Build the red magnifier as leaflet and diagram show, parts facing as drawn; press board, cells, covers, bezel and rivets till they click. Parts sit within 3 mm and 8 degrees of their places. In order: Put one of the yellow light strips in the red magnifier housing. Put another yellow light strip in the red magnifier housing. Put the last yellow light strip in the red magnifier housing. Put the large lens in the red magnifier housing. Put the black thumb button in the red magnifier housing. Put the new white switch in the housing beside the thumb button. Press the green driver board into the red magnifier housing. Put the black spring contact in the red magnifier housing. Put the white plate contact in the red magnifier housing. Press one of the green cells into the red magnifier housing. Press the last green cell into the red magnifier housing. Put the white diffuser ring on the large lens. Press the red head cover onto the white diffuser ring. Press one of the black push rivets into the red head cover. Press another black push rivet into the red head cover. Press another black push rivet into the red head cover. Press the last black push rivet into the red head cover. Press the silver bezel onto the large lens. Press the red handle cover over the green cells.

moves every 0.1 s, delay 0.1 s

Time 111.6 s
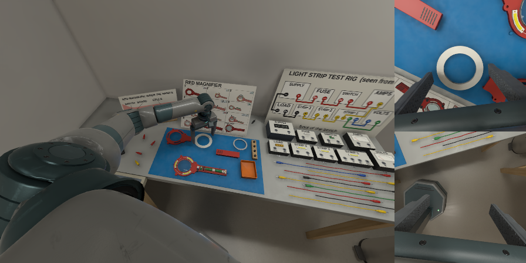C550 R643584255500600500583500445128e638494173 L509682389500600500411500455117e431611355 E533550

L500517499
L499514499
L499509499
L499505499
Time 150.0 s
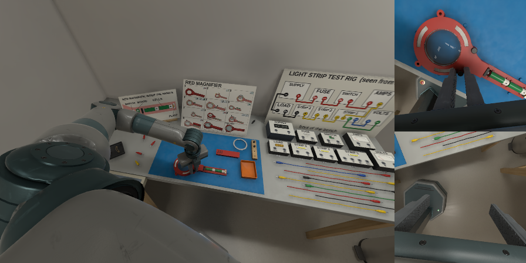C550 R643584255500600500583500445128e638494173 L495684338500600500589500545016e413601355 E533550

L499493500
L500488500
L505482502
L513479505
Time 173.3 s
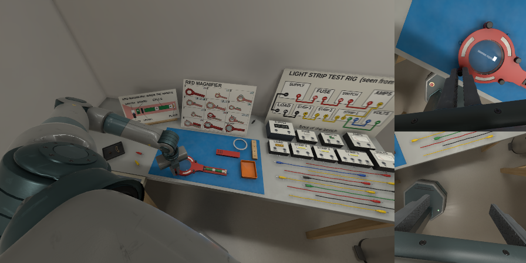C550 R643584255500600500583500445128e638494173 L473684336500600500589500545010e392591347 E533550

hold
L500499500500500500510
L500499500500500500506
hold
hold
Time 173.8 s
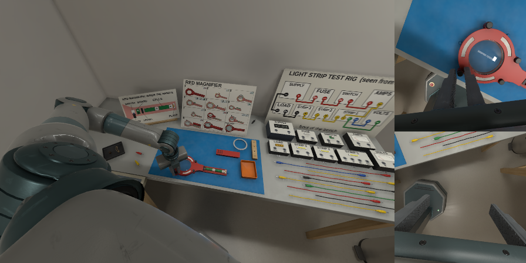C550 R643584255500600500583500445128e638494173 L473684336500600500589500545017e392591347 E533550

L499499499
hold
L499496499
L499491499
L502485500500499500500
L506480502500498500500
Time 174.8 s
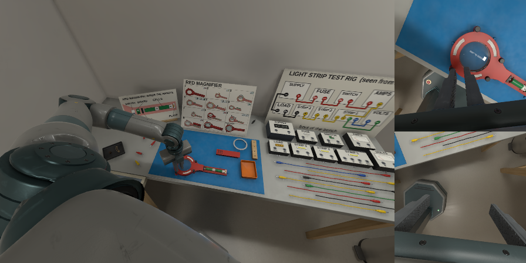C550 R643584255500600500583500445128e638494173 L477677339500600500587500550016e396591350 E533550

L568496534500484500540
L570498535500483500535
L571498535500483500500
L571499534501483500500
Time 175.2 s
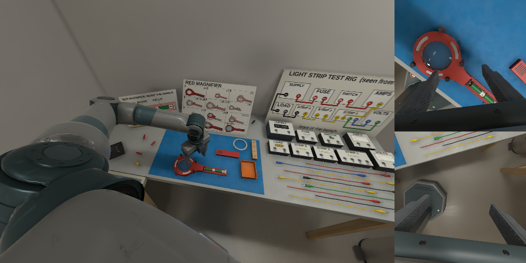C550 R643584255500600500583500445128e638494173 L501676350500600499575501566091e414598357 E533550

L571499535501483499500
L571499536501483499500
L571499536501483499500
L571498536501483499500
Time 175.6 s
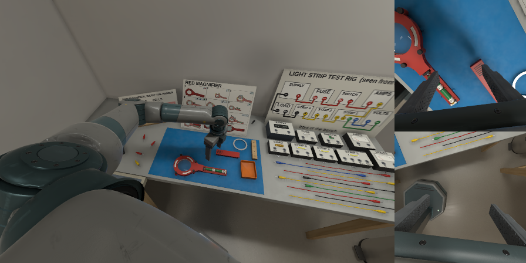C550 R643584255500600500583500445128e638494173 L525676362499600499561501579091e437603361 E533550

L570499536501483500500
L570499536501484500500
L566502534502484499500
L559507530502486499500
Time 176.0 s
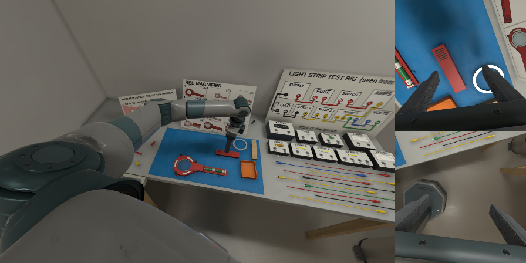C550 R643584255500600500583500445128e638494173 L548676374499600499545502590091e461603361 E533550

L545513524502488499500
L529518516502491499500
L514517509
L505512504
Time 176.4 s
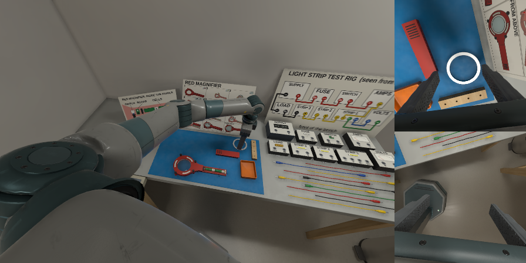C550 R643584255500600500583500445128e637494173 L563680381499600499532501595091e481602358 E533550

hold
hold
hold
hold
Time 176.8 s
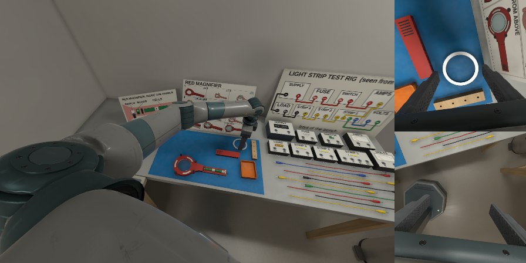C550 R643584255500600500583500445128e637494172 L564682382500600500531500595091e483603356 E533550

L498506501
L498512501
L498514501
L498511500
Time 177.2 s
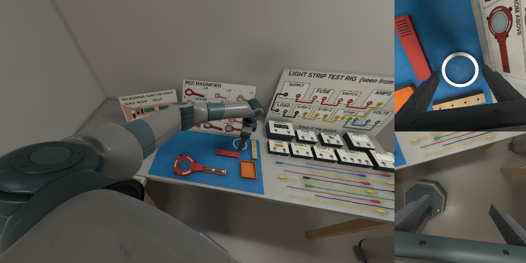C550 R643584255500600500583500445128e637494173 L564684382500600500531500595091e483603356 E533550

L498507500
L498504499
hold
hold
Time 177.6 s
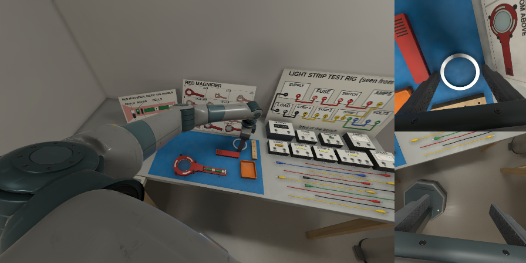C550 R643584255500600500583500445128e637494173 L564687382500600500531500595091e484604355 E533550

L499500500
L499500500500500500482
hold
hold
hold
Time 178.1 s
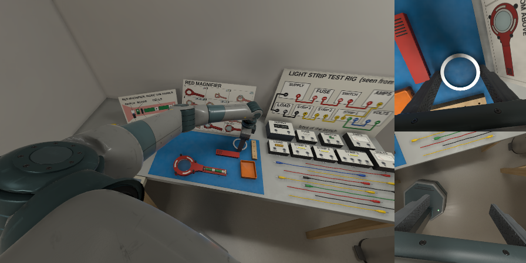C550 R643584255500600500583500445128e637494173 L564688382500600500531500595081e484605355 E533550

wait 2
L498498500
L498494499
L498489499
L495482498
L490477496
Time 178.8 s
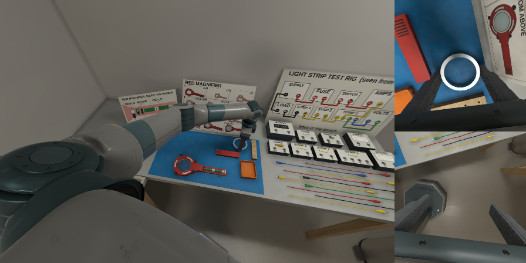C550 R643584255500600500583500445128e637494172 L564686382500600501531500595081e484604355 E533550

L476475490
L460476483499500500500
L444483476
L433489471
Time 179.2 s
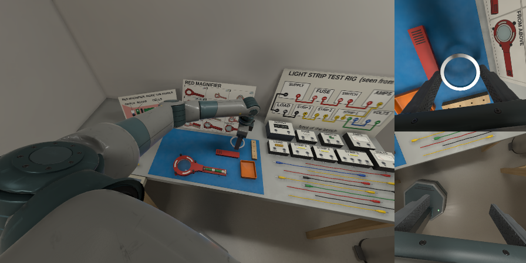C550 R643584255500600500583500445128e637494172 L555678379500600501531499595081e475603359 E533550

L427495468
L425498468e426507498
L425499467
L425500467
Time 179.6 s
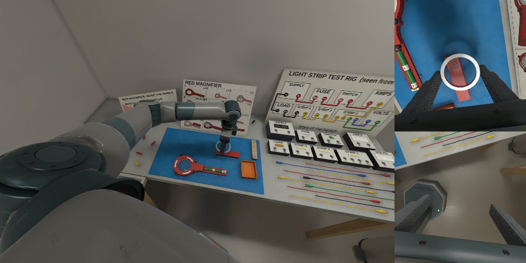C550 R643584255500600500583500445128e638494172 L533676369501600501531499595081e451604361 E533550

L424500467
L424500467
L425500467
L426500468
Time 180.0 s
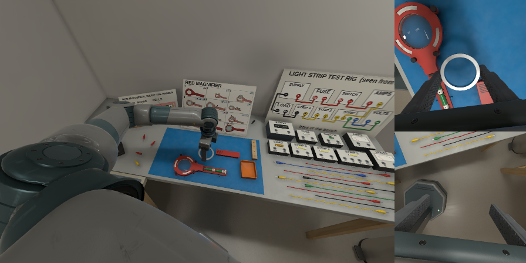C550 R643584255500600500583500445128e638494173 L509676359500600501531499595081e427604358 E533550

L432502470
L441504474
L457509481
L473513487
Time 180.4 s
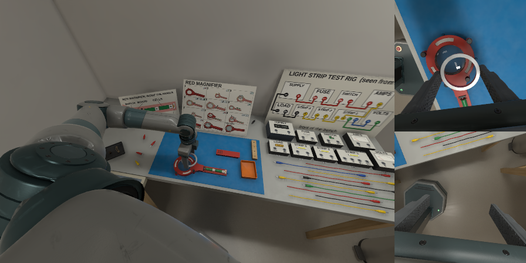C550 R643584255500600500583500445128e638494173 L490677351500600501531499595081e406598352 E533550

L486512493
hold
hold
hold
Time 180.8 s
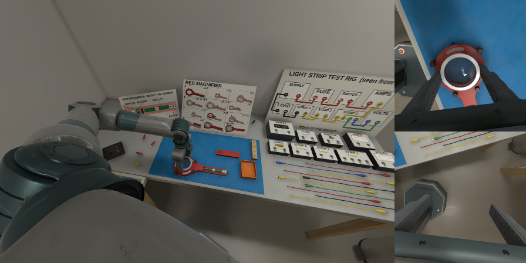C550 R643584255500600500583500445128e638494173 L483681348500600500531500595081e400597350 E533550

hold
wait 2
L500503499
L500506499
L500507499
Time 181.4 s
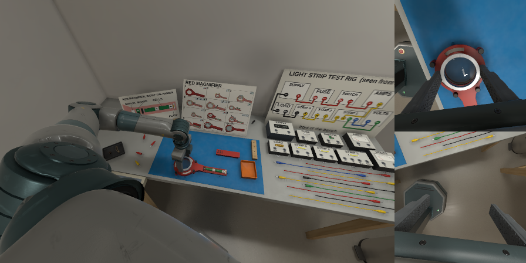C550 R643584255500600500583500445128e638494173 L483681348500600500531500595081e400597349 E533550

L500505499
L500504499
L500503499
hold
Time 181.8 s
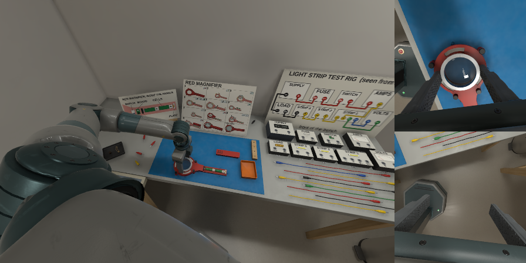C550 R643584255500600500583500445128e638494173 L483683347500600500531500595081e400598349 E533550

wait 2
L499502499
L499504499
L499506499
L499508500
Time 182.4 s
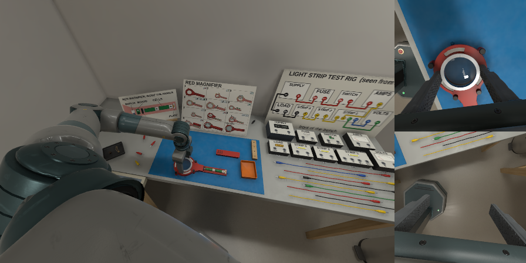C550 R643584255500600500583500445128e638494173 L483684348500600500531500595081e400599349 E533550

L499510500
L499512500
L499512499
L499511499
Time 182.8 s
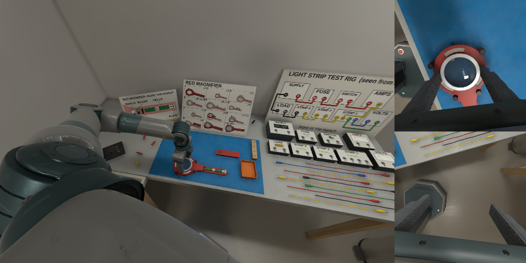C550 R643584255500600500583500445128e638494174 L483685348500600500531500595081e401599350 E533550

L499505499
L499499499
L499498499
hold
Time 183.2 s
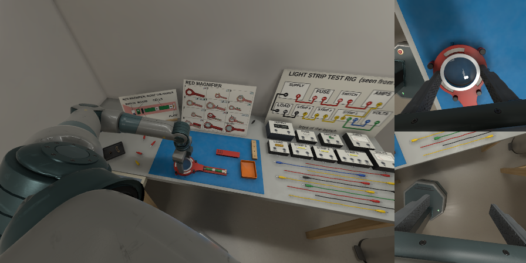C550 R643584256500600500583500445128e638494174 L483685348499600500531500595081e401599350 E533550

hold
hold
hold
hold
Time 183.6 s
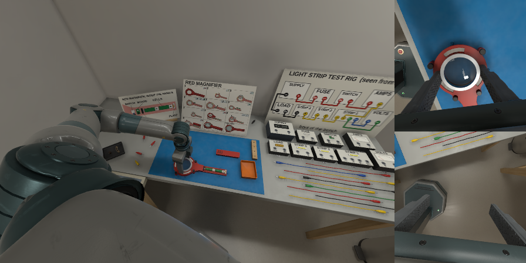C550 R643584255500600500583500445128e638494173 L483685347500600500531500595081e400599349 E533550

L499498499500500500510
L499498499500500500506
hold
hold
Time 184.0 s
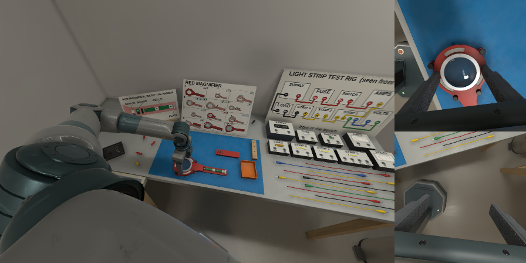C550 R643584255500600500583500445128e638494173 L483684347500600500531500595090e400599349 E533550

hold
L500499500
L500496500
L500491500
L502486500
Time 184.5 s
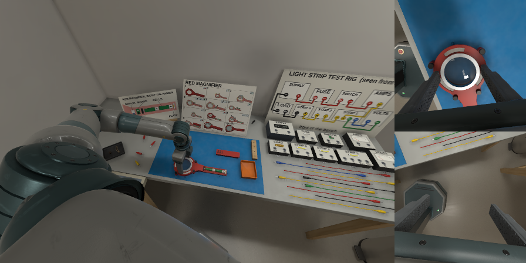C550 R643584255500600500583500445128e638494173 L483684348499600500531500595087e400599349 E533550

L505482501
L517482504500499500500
L533486509500498500500
L551491515500497500460
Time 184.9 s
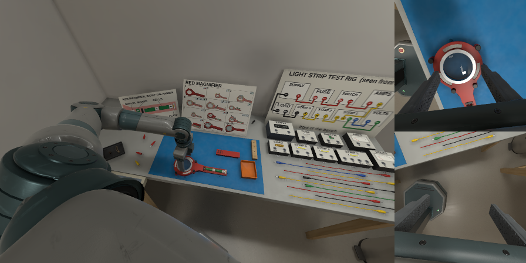C550 R643584255500600500583500445128e638494173 L486678349500600500531500595087e401598350 E533550

L564496520500496500460
L572498522500495500460
L575499522501495500488
L576498522501495500500
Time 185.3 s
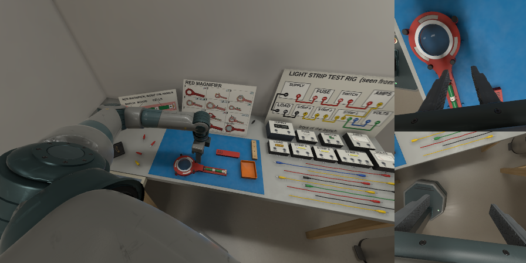C550 R643584255500600500583500445128e638494173 L507677355499600499526501597042e419604355 E533550

L576498522501496499500
L572500521501496499500
L565504519501496499500
L551509515
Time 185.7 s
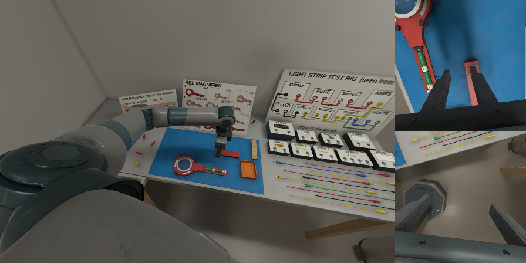C550 R643584255500600500583500445128e638494173 L528677361499600499522501598042e444608358 E533550

L534514510501498499500
L517514506
L506510503
hold
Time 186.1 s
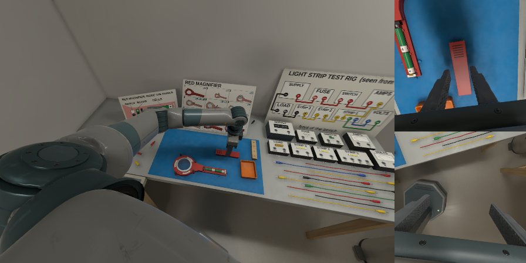C550 R643584255500600500583500445128e637494173 L542682365499600500519500598042e457610358 E533550

hold
hold
hold
L499506500500499500500
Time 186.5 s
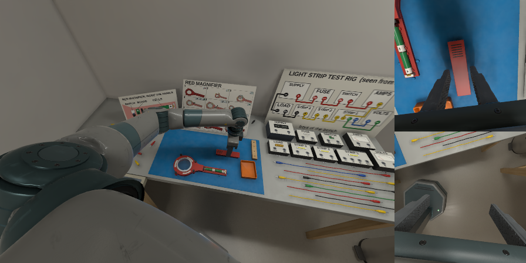C550 R643584255500600500583500445128e638494173 L543682366500600500519500598042e458610357 E533550

L499513500
L499516499
L499513499
L499508499
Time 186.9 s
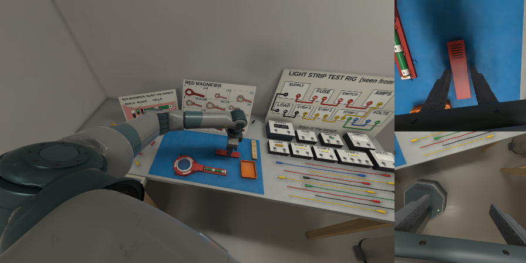C550 R643584255500600500583500445128e638494173 L543686366500600500518500598042e459611356 E533550

L499504500
L499502500
hold
hold
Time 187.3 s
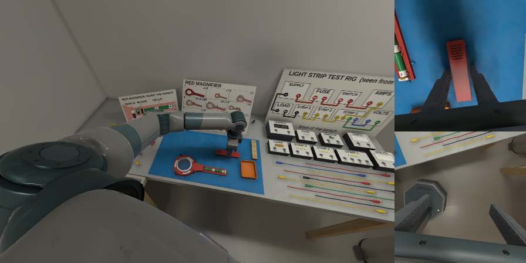C550 R643584255500600500583500445128e638494173 L543688366500600500518500598042e459612356 E533550

L499499500500500500482
hold
hold
hold
hold
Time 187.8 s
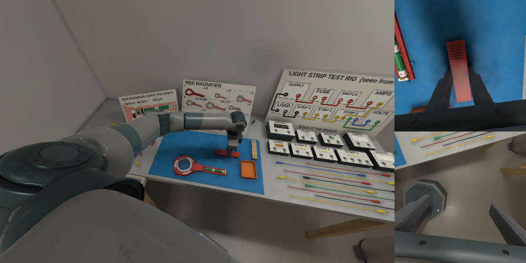C550 R643584255500600500583500445128e638494173 L543688366500600500518500598033e459612356 E533550

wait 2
L498494499
L498489499500498500500
L497484498500488500500
L495482496500476500500
L492483491500461500500
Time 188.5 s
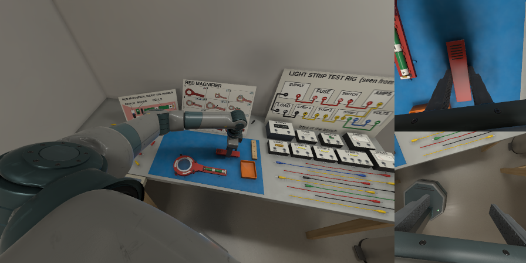C550 R643584255500600500583500445128e638494173 L543685366500600500515500599033e459611356 E533550

L488485487500450500500
L486489484500444500500
L485492483500441500500
L484495482500440500500
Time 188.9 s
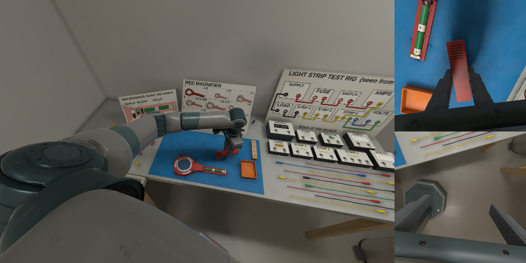C550 R643584255500600500583500445128e638494173 L540681362500600500465500594033e455615354 E533550

L484496482500440500500
L484498482500440500500e489516487
L484499481500440500500e488507494
L483499482500440501500e487503497
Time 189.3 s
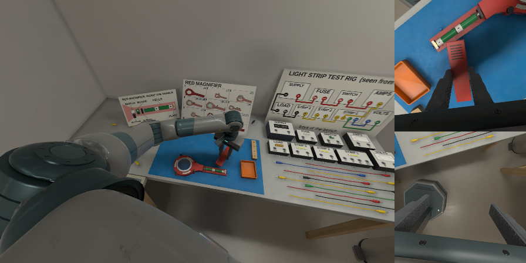C550 R643584255500600500583500445128e638494173 L536679356500600500414500551033e451621349 E533550

L483499481500440500500e486500499
L483500481499440500500e486502498
L483500481499440500500e486502498
L484499481499440500500e487501498
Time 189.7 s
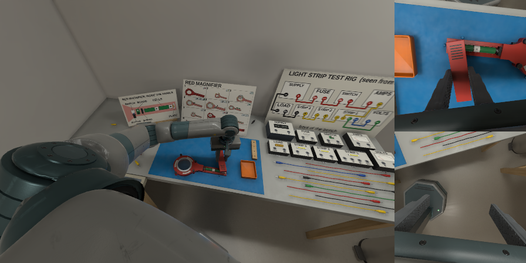C550 R643584255500600500583500445128e638494173 L531679351500600501401500485033e446622348 E533550

L484499482500440500500e488504495
L484500482500440500500
L485503482499442500500
L487507484499449500500
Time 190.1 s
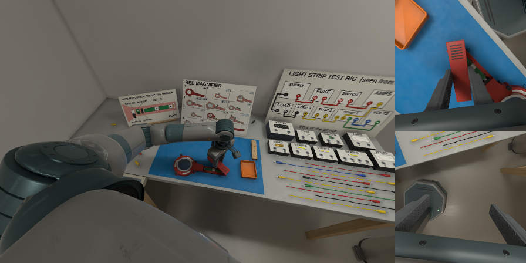C550 R643584255500600500583500445128e638494173 L526679345500600500432500426033e441624346 E533550

L490510488500458500500
L493509493500473501500
hold
L498502500500495500500
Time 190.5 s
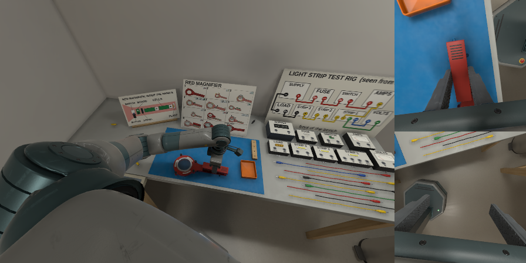C550 R643584255500600500583500445128e638494173 L523681341500600500474500403033e439631339 E533550

L499500500
hold
hold
hold
hold
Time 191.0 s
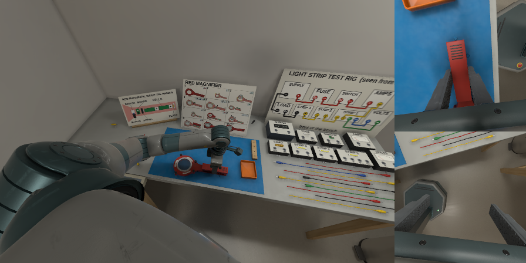C550 R643584255500600500583500445128e638494173 L522682340500600500482500402033e439631338 E533550

hold
L498499500
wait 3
L499500499
L499501499
L499503499
L498504499
L498504500
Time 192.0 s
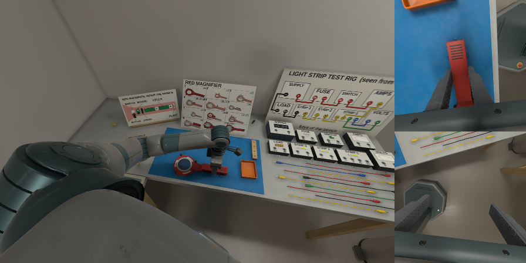C550 R643584255500600500583500445128e638494173 L522683340500600500481500402033e438631338 E533550

L498504500
L499504500
L499504499
L499504499
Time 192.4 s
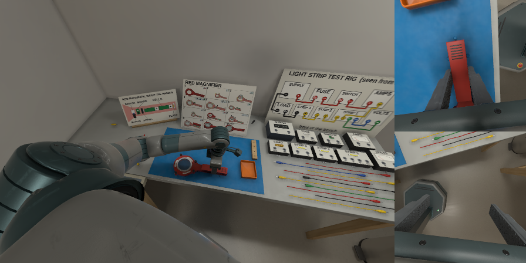C550 R643584255500600500583500445128e638494173 L522684340500600500482500402033e438632338 E533550

L499503499
L499502500
hold
L499500500
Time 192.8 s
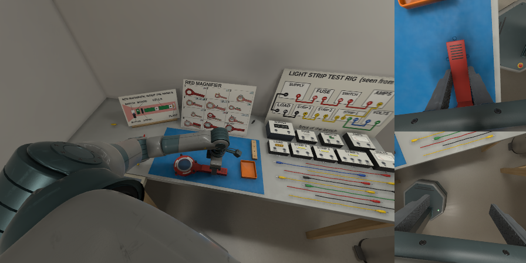C550 R643584255500600500583500445128e638494173 L522686340500600500481500402033e438632337 E533550

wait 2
L499502500
L499504500
L499506499
L499508499
L499510499
